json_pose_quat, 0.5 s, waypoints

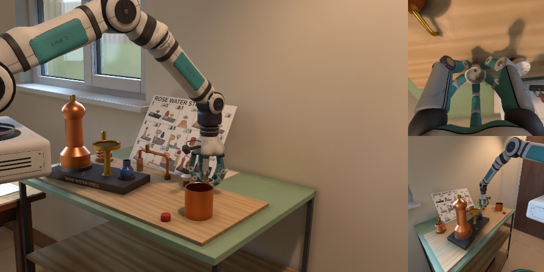R 700 23 56, 0 0 -100, 75 67 0, 37, tips 0 -28 146, 25 -8 146, 15 21 147, -15 21 147, -26 -9 146. Base. Camera -105 -936 492, 62 75 -23, 78 -63 3
{"arm": {"position": [0.700, 0.023, 0.056], "rotation": [0.000, 0.408, 0.913, 0.001], "gripper": 0.037, "thumb": [0.000, -0.028, 0.146], "index": [0.025, -0.008, 0.146], "middle": [0.015, 0.021, 0.147], "ring": [-0.015, 0.021, 0.147], "little": [-0.026, -0.009, 0.146]}, "base": [0.000, 0.000, 0.000]}

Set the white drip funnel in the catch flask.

{"arm": {"position": [0.689, 0.032, 0.093], "rotation": [-0.005, 0.408, 0.913, 0.005], "gripper": 0.022, "thumb": [0.000, -0.019, 0.143], "index": [0.013, -0.004, 0.141], "middle": [0.007, 0.010, 0.141], "ring": [-0.007, 0.010, 0.141], "little": [-0.014, -0.005, 0.141]}}
